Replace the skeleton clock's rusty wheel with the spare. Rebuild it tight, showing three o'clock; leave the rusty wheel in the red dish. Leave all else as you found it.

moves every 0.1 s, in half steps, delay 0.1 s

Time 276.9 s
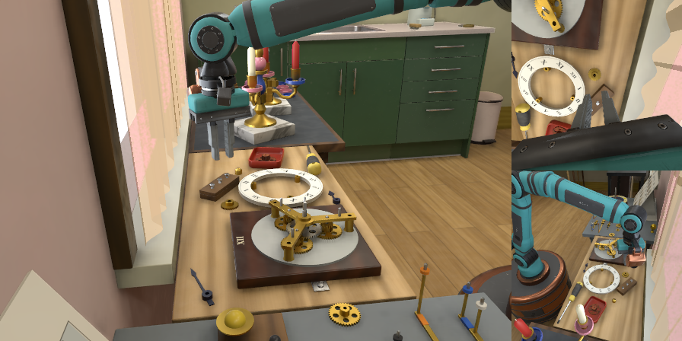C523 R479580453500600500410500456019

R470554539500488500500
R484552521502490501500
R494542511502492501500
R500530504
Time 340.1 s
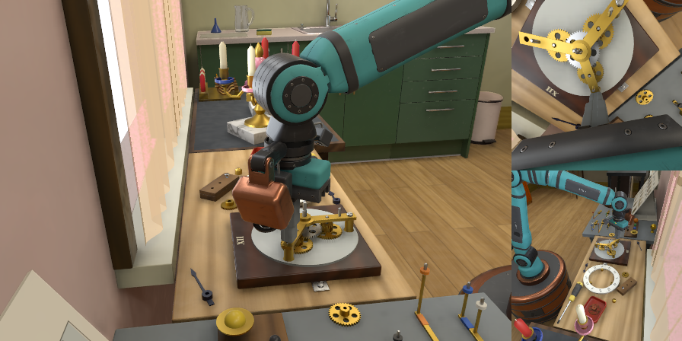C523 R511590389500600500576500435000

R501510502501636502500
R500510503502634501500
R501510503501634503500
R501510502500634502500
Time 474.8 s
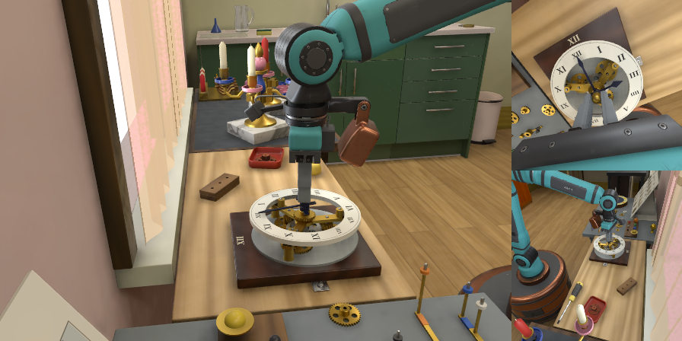C523 R519581408500600500525500597016

R504500501500630500500
R503500501500632500500
R503500500499632501500
R503500500499634502500
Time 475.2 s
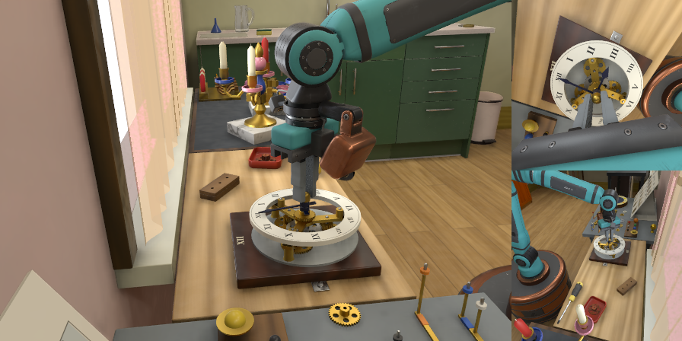C523 R519581408500600500586500550016

R503500499500634500500
R502500500498634500500
R502500500498634500500
R502500500498634500500
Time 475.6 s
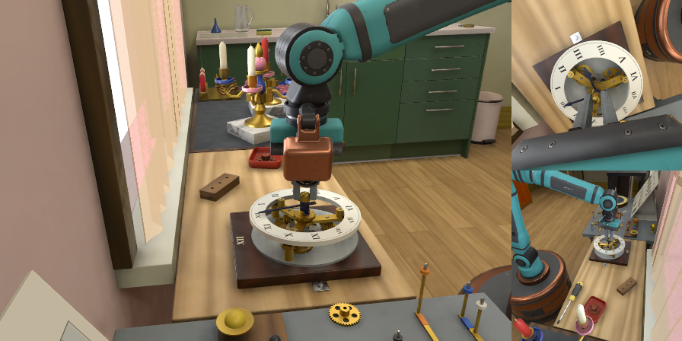C523 R519581408500600500596500471016

R502500499500634500500
R502500499500632500500
R500500500500632500500
R500500500500634500500
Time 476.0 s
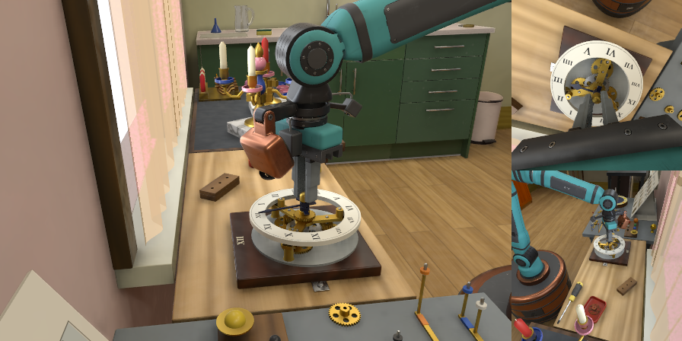C523 R519581408500600500553500415016

R500500500500634500500
R500500500500634502500
R500500502500634502500
R501500502501634502500
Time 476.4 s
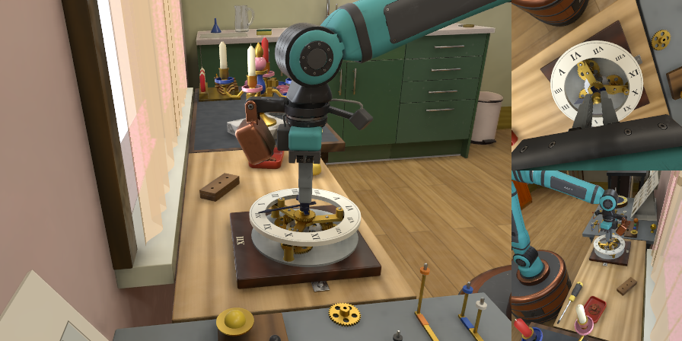C523 R519581407500600500473500404016

R501500502500634500500
R501500502500632500500
R500500503500632500500
R501500503500634500500
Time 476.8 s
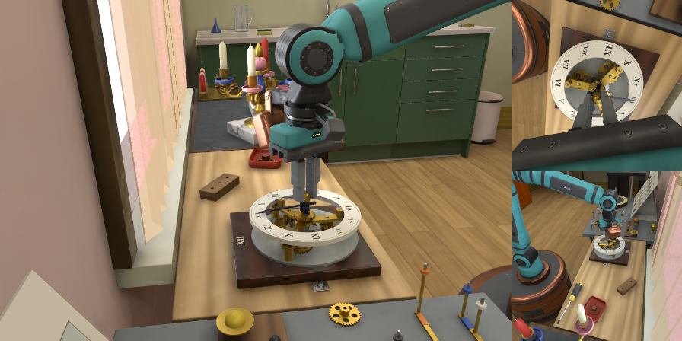C523 R519581407500600500407500463016

R501500502500634500500
R502500502500634500500
R503500504500632500500
R503500503500634500500
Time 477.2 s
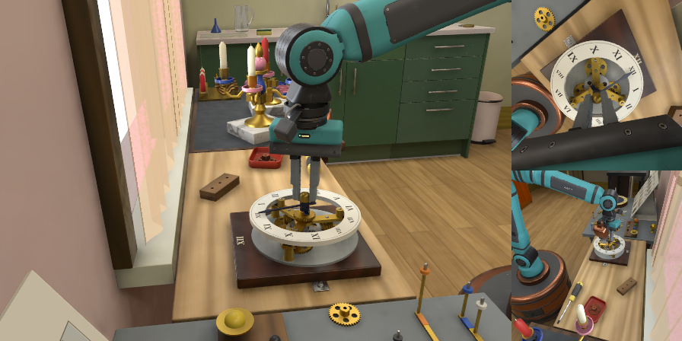C523 R519581407500600500410500543016

R504500502500626500500
R503500503500588500500
R503500502500544500500
hold
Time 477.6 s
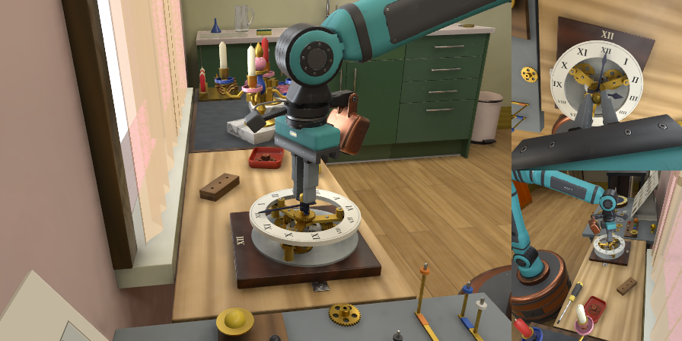C523 R519581407500600500456500590016

hold
hold
R504498502500500500512
R504496502
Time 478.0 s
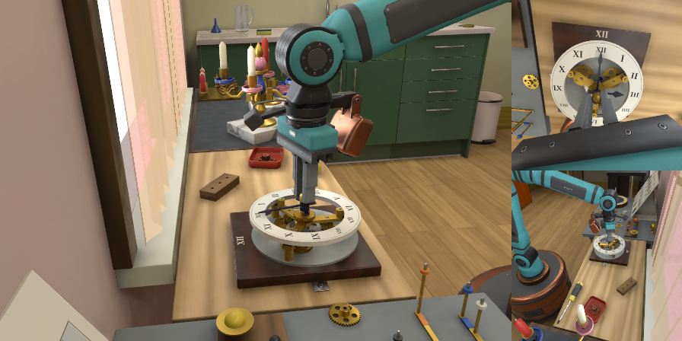C523 R519581407499600500459500591016

hold
hold
hold
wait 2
R502498501500456500500
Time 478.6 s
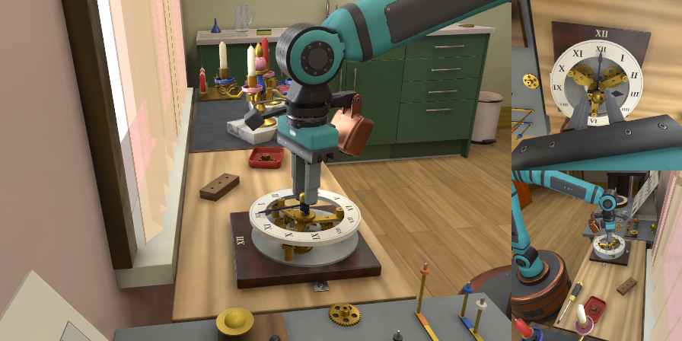C523 R519581407500600500459500591028

R502498501500410500500
R502498501500376500500
R503496502500368500500
R503496503500368500500
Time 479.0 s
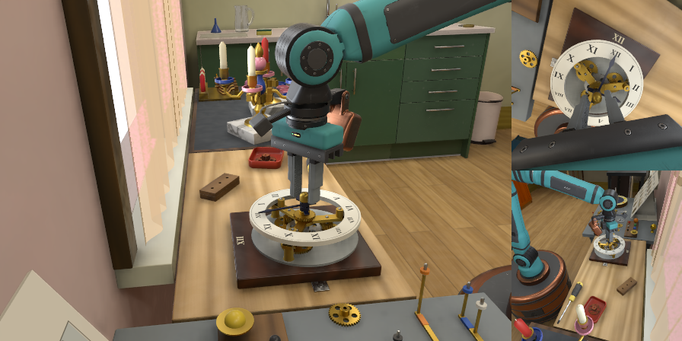C523 R519581407500600500418500557028

R503496501500368500500
R502498501501368502500
R502498500500368502500
R502496502500368502500
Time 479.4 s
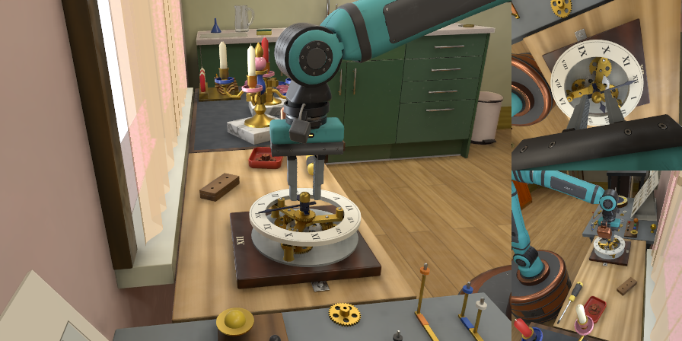C523 R519581408500600500402500478028

R502496501500368500500
R502498501500368500500
R501498501500368500500
R501498502500368500500
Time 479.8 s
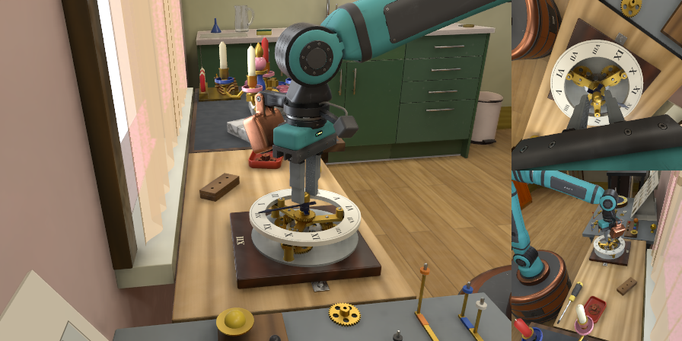C523 R519581407500600500441500419028

R503496501500368500500
R502496502500368500500
R502496502498368502500
R502498502498368502500
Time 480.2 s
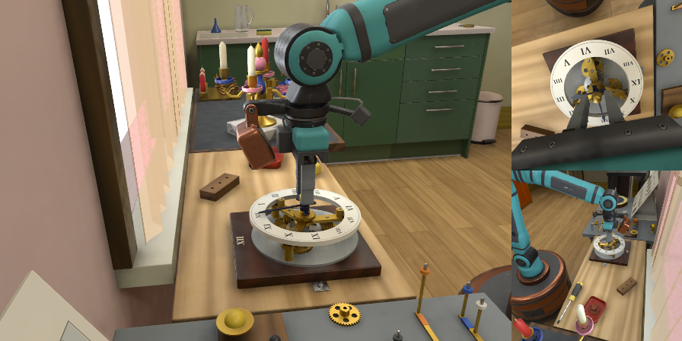C523 R519581407500600500529500404028

R504498502500368500500
R503498499500368500500
R503496500500368500500
R501496502500368500500
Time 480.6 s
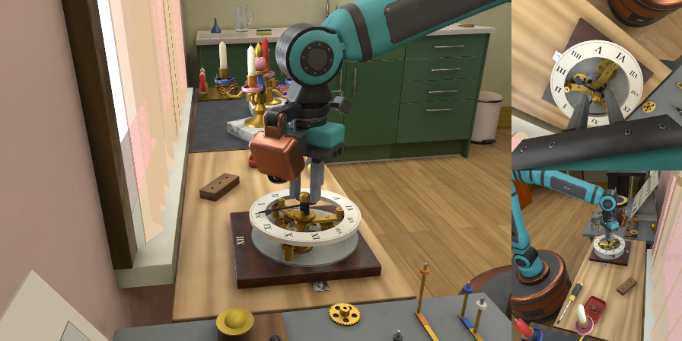C523 R519581407500600500590500456028

R503496501500368500500
R502498502500368500500
R502498500500368500500
R501498502500368500500
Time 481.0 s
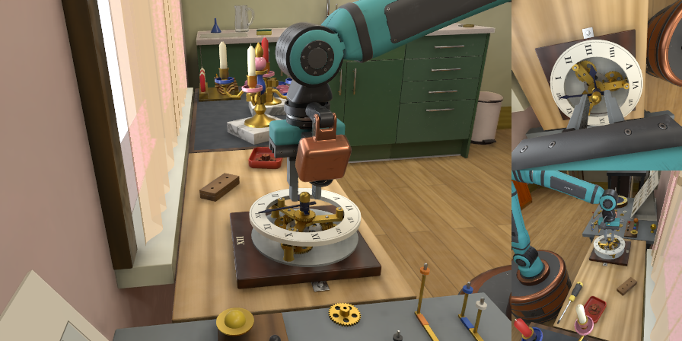C523 R519581407500600500596500526028

R502498501500368500500
R502498501500368500500
R503496500500376500500
R503496501500414500500
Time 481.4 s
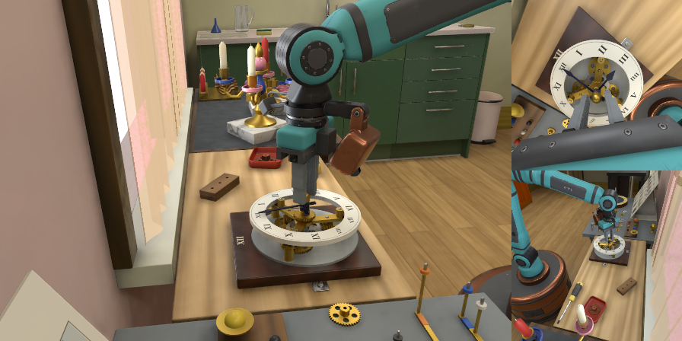C523 R519581407500600500546500589028

R502496501500458500500
hold
hold
hold
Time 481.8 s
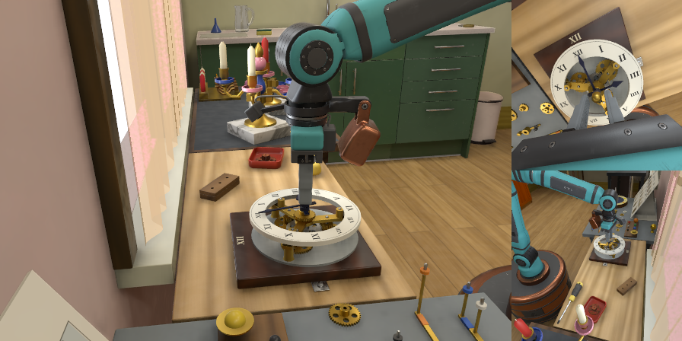C523 R519581407500600500510500600028

R502498502500500500472
hold
hold
hold
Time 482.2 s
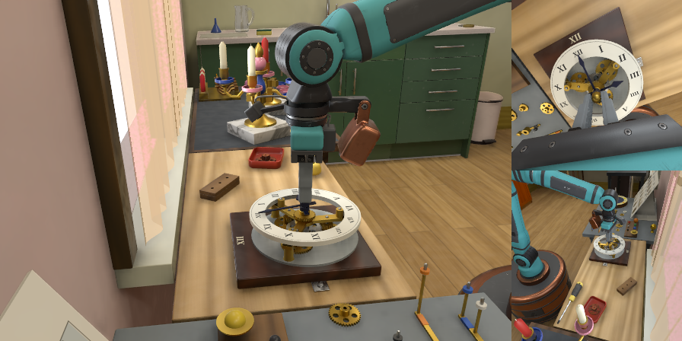C523 R519581407500600500510500600017

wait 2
R502498502500546500500
R502500502500592500500
R502502502500624500500
R503502501500630500500
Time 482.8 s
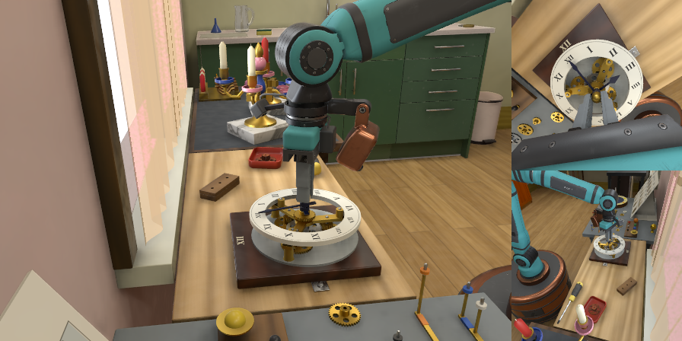C523 R519581407500600500551500586017

R501502502500632500500
R501502501500632500500
R502502501500632500500
R502502501500632500500
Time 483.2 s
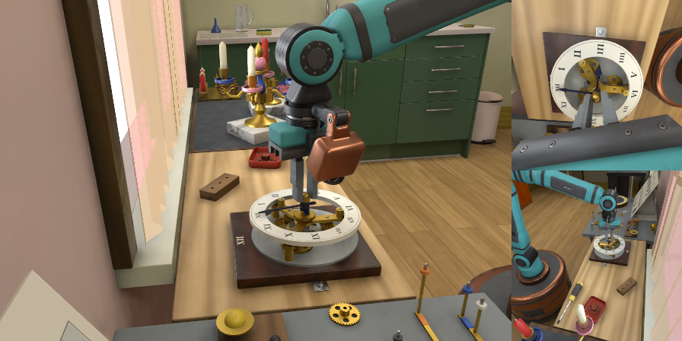C523 R519581407500600500595500531017

R502502502500632500500
R502502502500632500500
R502502502500632500500
R503502501500632500500
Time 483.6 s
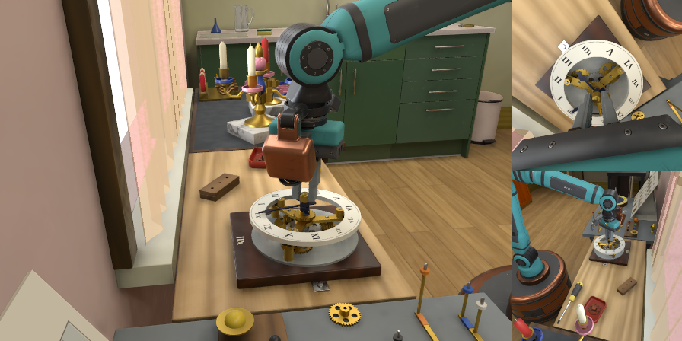C523 R519581407500600500582500443017

R501502502500632500500
R501502501500632500500
R502502501500632500500
R502502501500632500500
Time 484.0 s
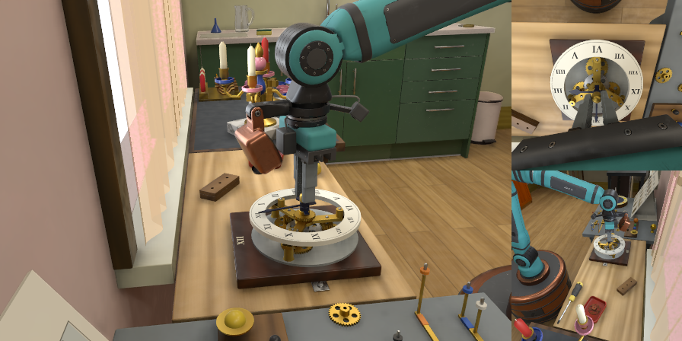C523 R519581408500600500514500401017

R502502502500632500500
R502502502500632500500
R502502501500632500500
R503502501500632500500
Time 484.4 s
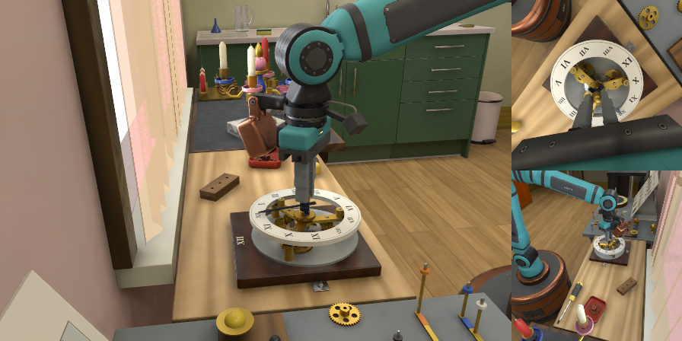C523 R519581408500600500445500416017

R503502500500632500500
R502502501500632500500
R502502501500634500500
R502502501500634500500
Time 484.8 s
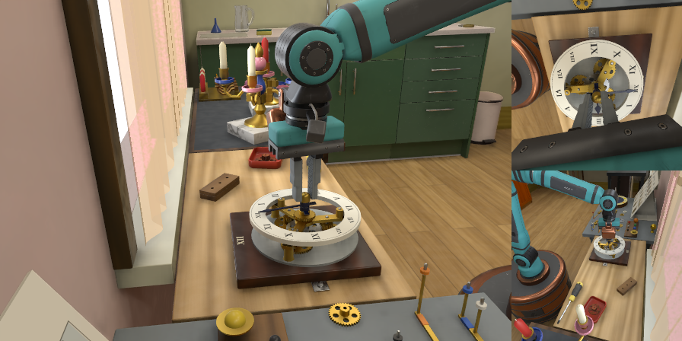C523 R519581408500600500400500494017

R502502502500632500500
R502502502500632500500
R503502501500632500500
R501502502500624500500
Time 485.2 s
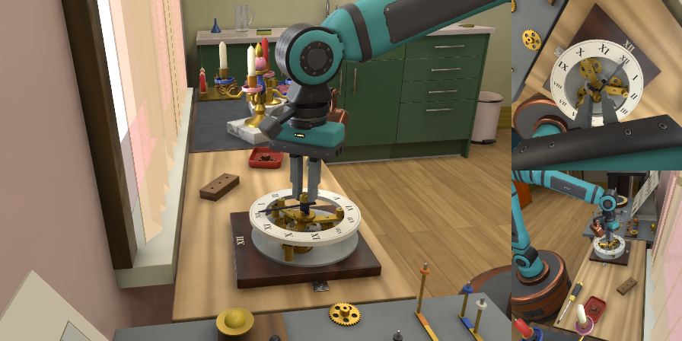C523 R519581408500600500428500569017

R501502501500586500500
R502502501500544500500
hold
hold
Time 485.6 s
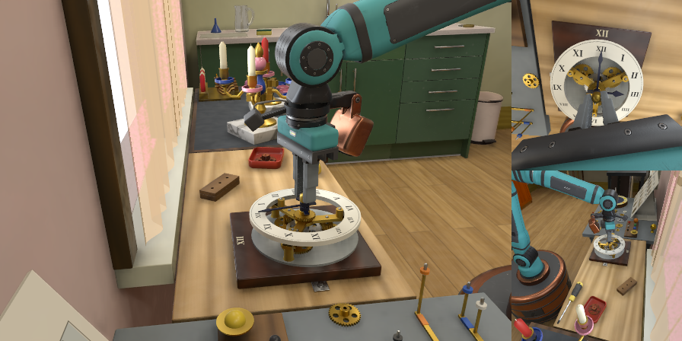C523 R519581408500600500459500591017

hold
R502500501500498500512
R502498501
hold
hold
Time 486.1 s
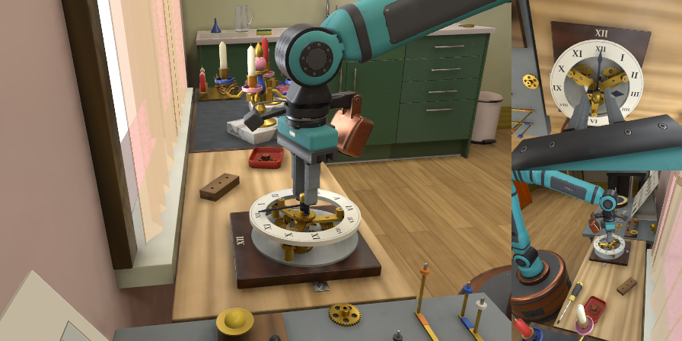C523 R519582408500600500459500591029

hold
hold
R502496501500454500500
R502496501500408500500
R502498501500376500500
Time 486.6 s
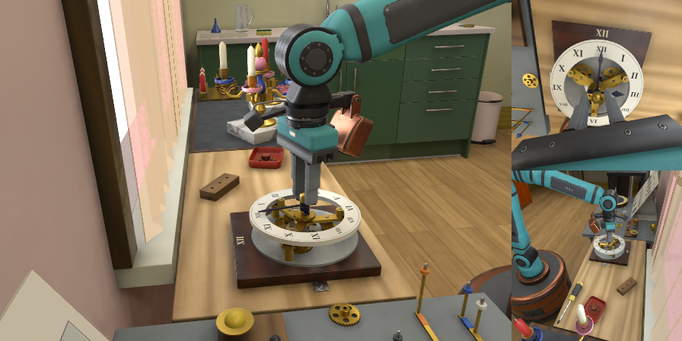C523 R519581407500600500446500584029

R502498501499370502500
R501498502498368501500
R504496503501368502500
R502496501501368502500
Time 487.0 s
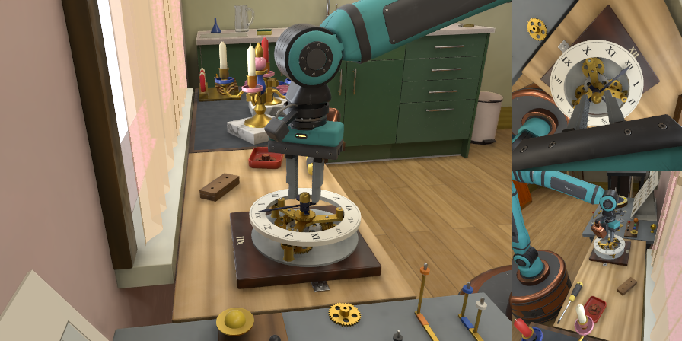C523 R519582407500600500404500529029

R502496502500368500500
R502498500500368500500
R502498501500368500500
R502498501499368502500
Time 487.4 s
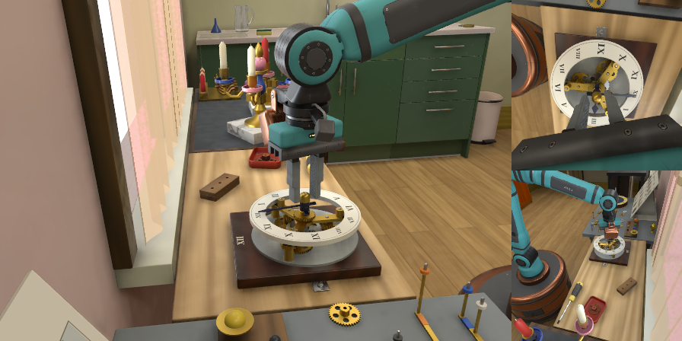C523 R519582408500600500419500441029

R503496503500368500500
R502498503500368500500
R503496501500368500500
R502498500498368500500
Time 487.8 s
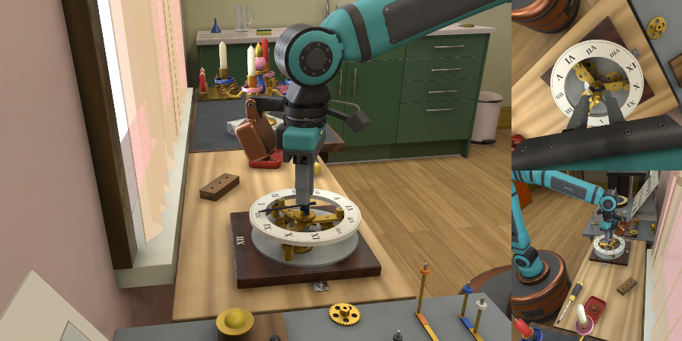C523 R519581408500600500488500401029

R502496500498368502500
R502498502500368502500
R501496503500368500500
R502498501500368500500
